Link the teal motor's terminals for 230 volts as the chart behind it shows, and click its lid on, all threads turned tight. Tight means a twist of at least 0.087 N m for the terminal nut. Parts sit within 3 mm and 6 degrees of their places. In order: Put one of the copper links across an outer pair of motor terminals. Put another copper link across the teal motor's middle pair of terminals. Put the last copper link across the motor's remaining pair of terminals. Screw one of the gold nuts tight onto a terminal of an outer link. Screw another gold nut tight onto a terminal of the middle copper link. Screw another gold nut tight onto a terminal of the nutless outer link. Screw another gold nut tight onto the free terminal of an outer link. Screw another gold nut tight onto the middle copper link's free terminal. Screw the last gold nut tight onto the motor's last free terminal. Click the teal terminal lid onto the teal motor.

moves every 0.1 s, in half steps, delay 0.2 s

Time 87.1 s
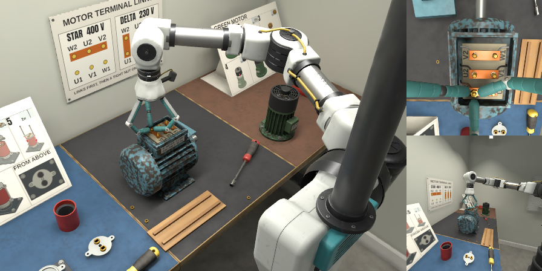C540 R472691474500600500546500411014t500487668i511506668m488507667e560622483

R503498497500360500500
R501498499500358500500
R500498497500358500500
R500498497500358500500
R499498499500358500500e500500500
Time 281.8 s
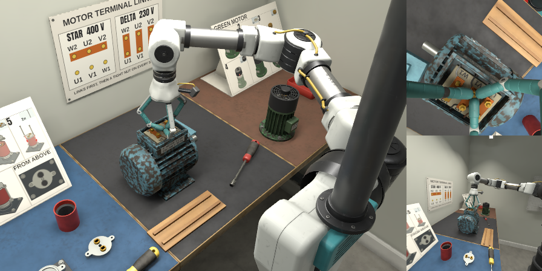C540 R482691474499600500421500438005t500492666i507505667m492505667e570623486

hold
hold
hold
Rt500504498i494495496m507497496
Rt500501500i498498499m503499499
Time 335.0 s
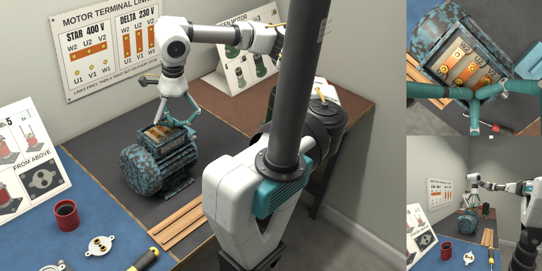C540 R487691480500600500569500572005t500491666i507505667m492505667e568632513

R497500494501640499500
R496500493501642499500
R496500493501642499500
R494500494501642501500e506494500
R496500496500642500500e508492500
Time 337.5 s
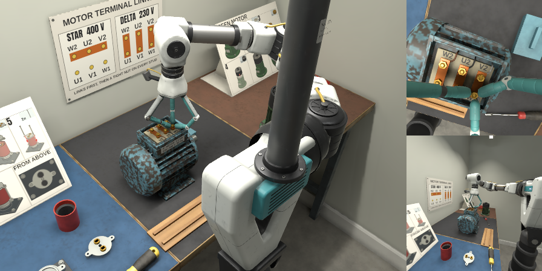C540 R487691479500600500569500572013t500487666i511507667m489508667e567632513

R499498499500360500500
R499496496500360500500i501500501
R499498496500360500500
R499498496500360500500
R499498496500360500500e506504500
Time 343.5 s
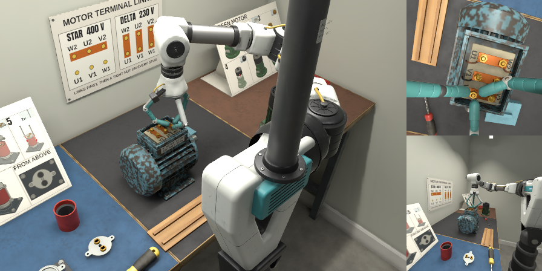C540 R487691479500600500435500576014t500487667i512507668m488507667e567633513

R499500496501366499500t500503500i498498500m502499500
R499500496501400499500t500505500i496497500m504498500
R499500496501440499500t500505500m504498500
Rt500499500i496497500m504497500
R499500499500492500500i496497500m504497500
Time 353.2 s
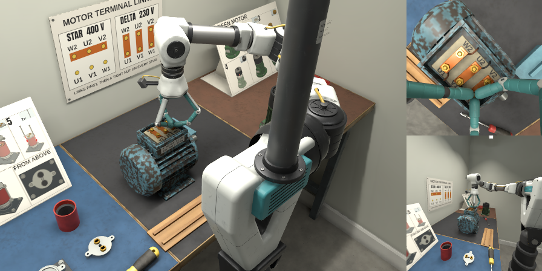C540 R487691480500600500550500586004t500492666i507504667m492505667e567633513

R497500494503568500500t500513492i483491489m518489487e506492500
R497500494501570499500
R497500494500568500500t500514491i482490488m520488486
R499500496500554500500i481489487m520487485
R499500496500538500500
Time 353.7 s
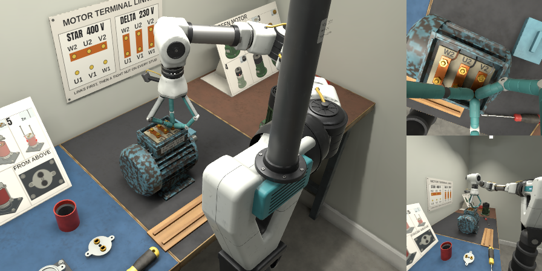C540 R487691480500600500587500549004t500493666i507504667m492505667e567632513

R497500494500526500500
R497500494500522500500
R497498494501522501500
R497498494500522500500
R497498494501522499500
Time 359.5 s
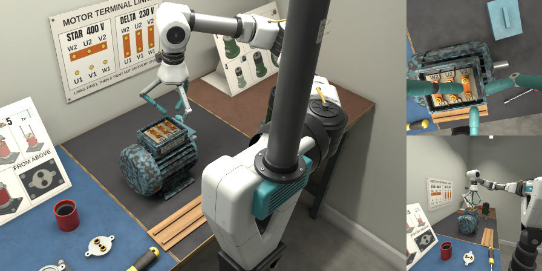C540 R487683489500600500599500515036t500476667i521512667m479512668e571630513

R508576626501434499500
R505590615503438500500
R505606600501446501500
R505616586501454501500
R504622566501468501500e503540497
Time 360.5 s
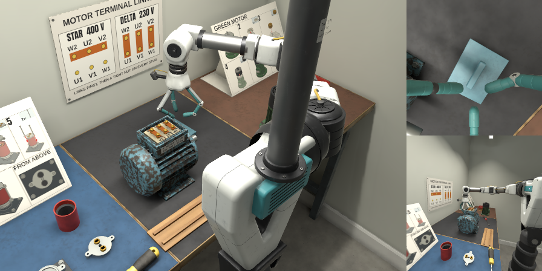C540 R489724530501600500566500575036t500476667i521512667m479512668e575645512

hold
hold
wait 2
R501512496
R501526496
R501542496
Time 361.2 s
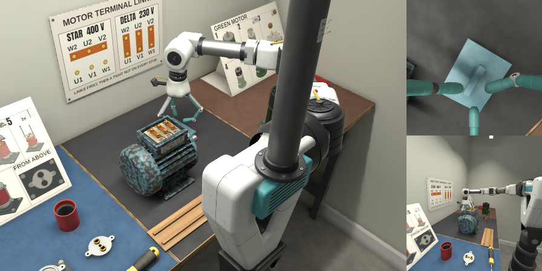C540 R489726531500600500566500575036t500476667i521512667m479512668e575646512

R500544497501500501500
R500542497
R500534497
R500520497
hold
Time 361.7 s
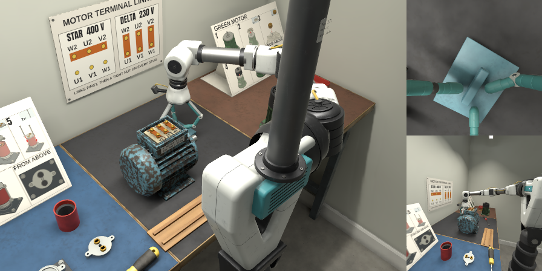C540 R489736530500600500566500575036t500476667i521512667m479512668e575649511

R500500497
Rt500502500i498499500m503499500
Rt500508500i493496500m507496500
Rt500511500i490494500m510494500
Rt500501500i498499499m503498499
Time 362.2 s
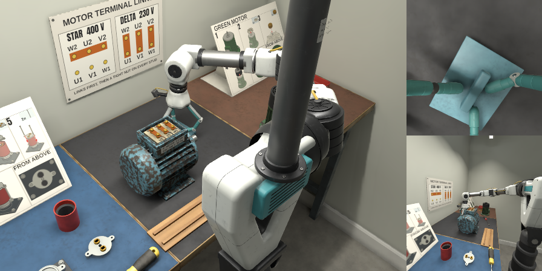C540 R489737530500600500566500575033t500477667i520511667m480512668e575650511

Rt500505496i493496495m508495495
Rt500512492i486491490m514492490
Rt500518490i481489489m519489488
Ri486489492m514489491
Rt500517491m510488494
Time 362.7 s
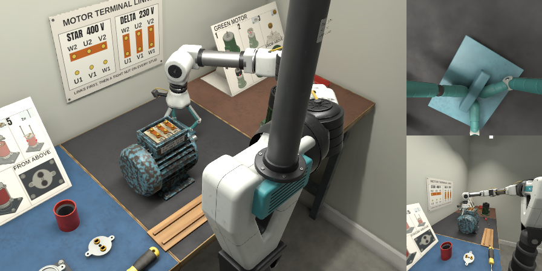C540 R489737530500600500566500575011t500485665i507507663m493507663e575650511

Ri490488493
Rt500516491
Ri491488493m509488493
R500496497t500515492i493488494m507488494
R500486497
R500470500i494488495m506488495
R501442507t500514493
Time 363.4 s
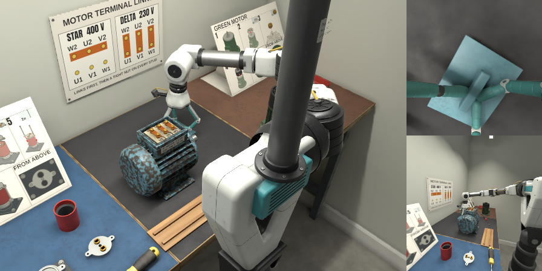C540 R489736530500600501566500575009t500485665i506507664m494507664e575650511

R503414514500496500500i495489494m505489494
R503380511500484500500t500513494i496489495m504489495
R501356501500470500500i497490495m503490495
R497344480500454500500t500512494i498490495m502490496
R493344459500440500500i499490496m501490496
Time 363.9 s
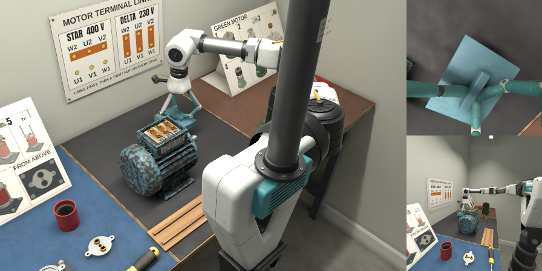C540 R489717533500600500560500580009t500484666i506506665m494506665e576642512

R487354431500428497500
R484366408500418497500t500512494e487446501
R480384387500412497500i500490496m500490497
R478402371499408499500
R474422359499404499500
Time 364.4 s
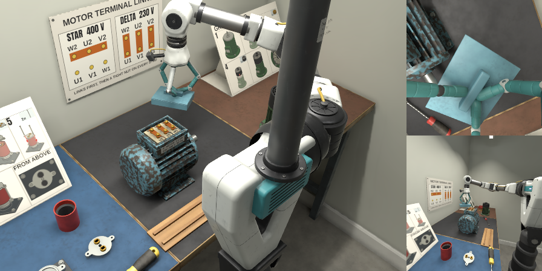C540 R486685515500600501502499600009t500484666i506506665m494506665e574630512

R474440353499402499500e462460499
R474466350499404499500e455464497
R477490359499412499500e452480497
R483514393499438499500e462502499
R488528435
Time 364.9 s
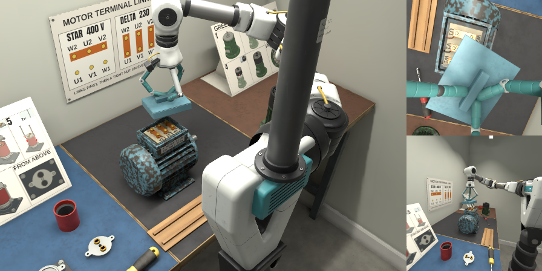C540 R481676484500600501437499577009t500484666i506506665m494506665e564623512

R496524470499490501500
R499512487499498501500
R500502494
hold
hold
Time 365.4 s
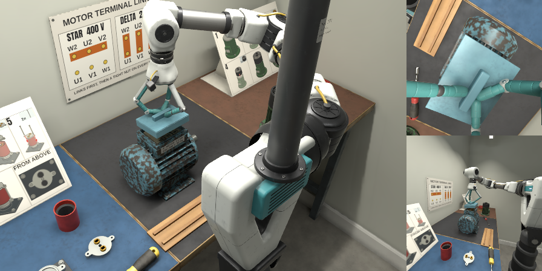C540 R480680479500600500430499572009t500484666i506506665m494506665e560624512

R499506499503500503500
R499514499506498508500
R499522501510498513500
R499526501511498514500
R499524499510500510500
R499522496
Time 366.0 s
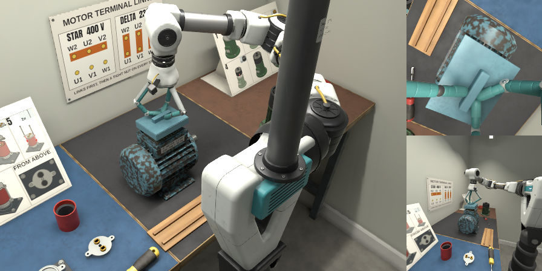C540 R479683480495600504430493571009t500484666i506506665m494506665e563626512

R499518496501500501500
R500518497
R499518499t500512495i494494495m506494495
R499522499
R499526499t500513494i492492494m508492494
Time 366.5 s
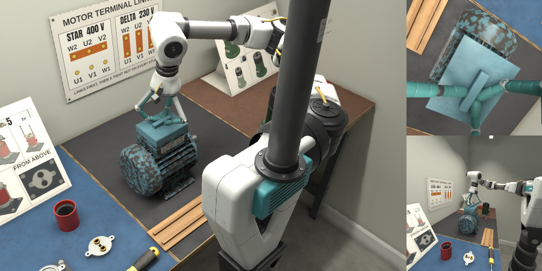C540 R479687480491599507430489570009t500484665i506506664m494506665e564628512

R497526500t500513495i492491494m508491494
R497526500t500513495i491490494m509490493
Rt500514494i490489492m511489492
Ri489488492m511488492
Rt500514495
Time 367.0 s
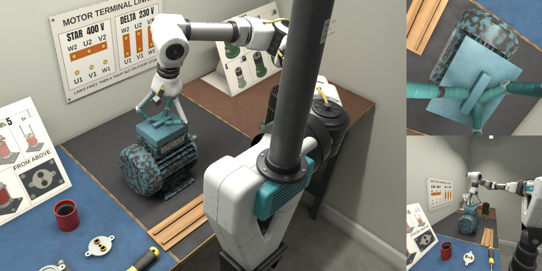C540 R480688479491599507430488570009t500487662i505508663m495508663e564628512

hold
R496520501
R496514501
R496506501
R496498501
R496492501
R497492500
hold
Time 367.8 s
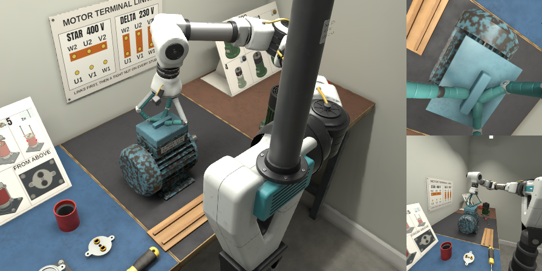C540 R479688479491599507430489570008t500486663i504508664m495507664e564628512

R496494499t500515493i491491492m510491492
Rt500514493m509491492
Rt500513494i493492493m508492493
Rt500510496i495494495m505494495
R497498500t500503499i498498499m502498499
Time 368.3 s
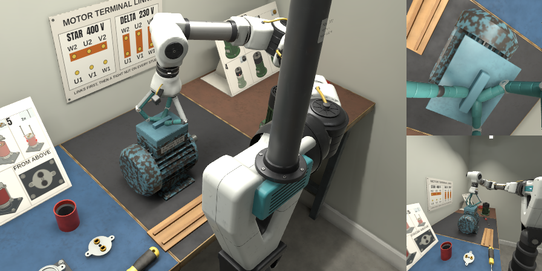C540 R479687480491599507430489570008t500485665i505507664m495507665e564628512

R497498500t500499500i500501500m500501500
R497486500i501501500m499501500
R496472499t500499500i502501500m498501500
R497452497t500499499i502501500m498501500
R499438496501500501500t500496499i507503500m493503500
R501422493500500508500t500488504i515506502m485506501e521468499
R504412490501500518500t500483520i519508509m482508508e541468498
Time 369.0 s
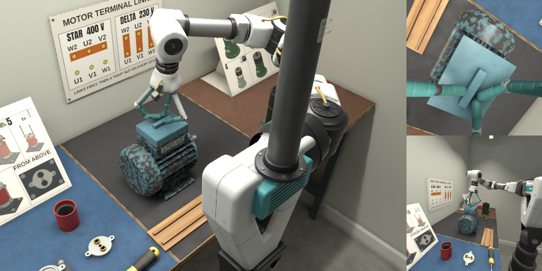C540 R479682480491599507430489570014t500481665i507508665m492508665e564625512

R511412489504498535500t500485531i519508523m481509523e576480497
R514420486504498549500t500484526i512505529m488505529e607498494
R517432486506498559500t500488512i507503520m493503520e636514488
R514438486506498562500t500493503i507504510m493503510
R513444487504498561500t500499501m494503504
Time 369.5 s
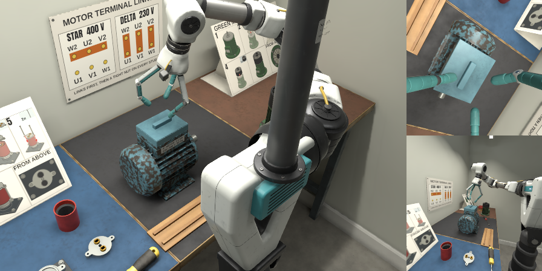C540 R479665478469595509434472569070t500455698i534520694m466520693e579621511

R508446489504498555500t500502501
R506452491503498542500t500502500
R504462493503498528500
R500476494501498516500
hold
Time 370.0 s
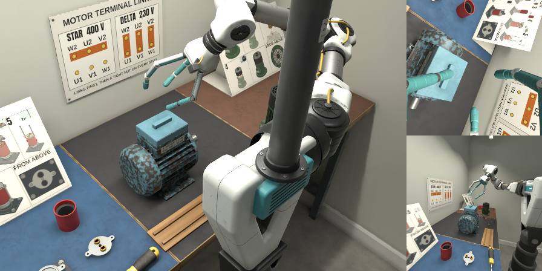C540 R479652477434574511450445567080t500453700i540523699m459523700e602625506

R497496497500500503500
hold
hold
hold
hold
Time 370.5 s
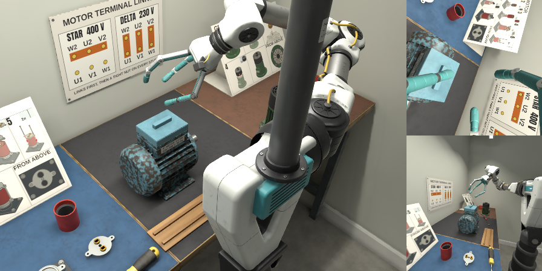C540 R479650477430571511453443567080t500453699i540523699m459523700e604626506

hold
hold
hold
hold
hold
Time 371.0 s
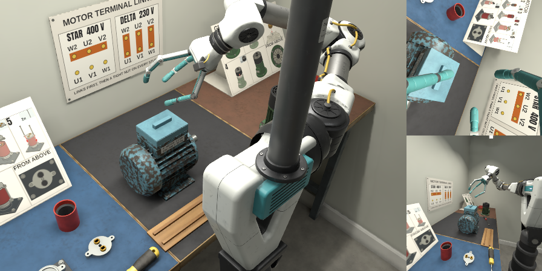C540 R479650477430571511453443567080t500453699i540523699m459523700e604626506

hold
hold
hold
hold
hold
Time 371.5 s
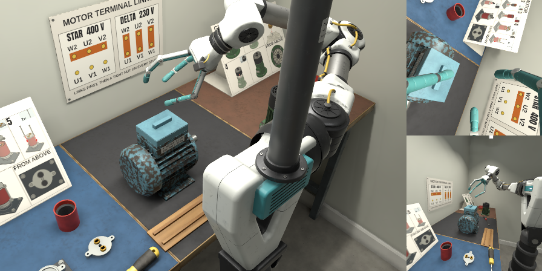C540 R479650477430571511453443567080t500453699i540523699m459523700e604626506

done
